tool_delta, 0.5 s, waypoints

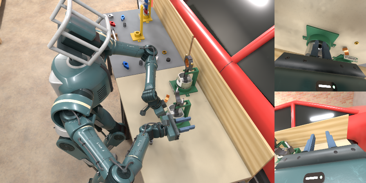R 246 914 590, 97 0 25, 25 0 -97, 36. L 155 1100 762, 43 90 5, -26 7 96, 13. Base. Camera 1170, 0 76 65, 100 0 0

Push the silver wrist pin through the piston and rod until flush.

R500499499500501500500 L478500511500501500500 B500500500
